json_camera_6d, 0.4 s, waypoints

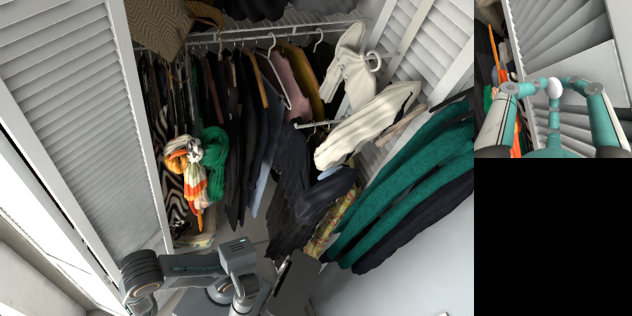R -385 418 1351, -27 -37 89, -73 -52 -44, 23, tips 0 -18 145, 16 11 146, -17 12 146. Camera 2222, 7 -60 -79
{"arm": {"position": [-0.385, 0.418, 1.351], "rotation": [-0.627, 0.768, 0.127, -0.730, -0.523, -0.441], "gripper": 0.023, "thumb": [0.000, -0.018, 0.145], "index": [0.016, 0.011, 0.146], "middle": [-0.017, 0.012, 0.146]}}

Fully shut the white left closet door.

{"arm": {"position": [-0.361, 0.398, 1.368], "rotation": [-0.694, 0.699, 0.172, -0.702, -0.603, -0.379], "gripper": 0.009, "thumb": [0.000, -0.008, 0.140], "index": [-0.002, -0.001, 0.136], "middle": [0.000, 0.000, 0.136]}}
